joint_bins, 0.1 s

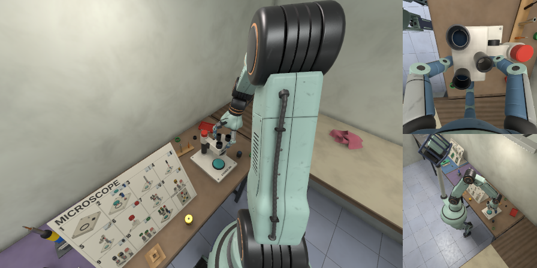R joints 48 17 113 19 54 -28, 298 -269 1004, 4 21 -98, 85 -52 -8, 54, tips 0 -40 146, 33 20 146, -23 14 145. Torso joints 290. Base. Camera 29 153 1543, 50 -49 -72, -70 -71 0

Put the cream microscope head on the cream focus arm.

128 130 129 129 124 127 70 128 128 128 128 128 128 128 128 128 128 128 128 128
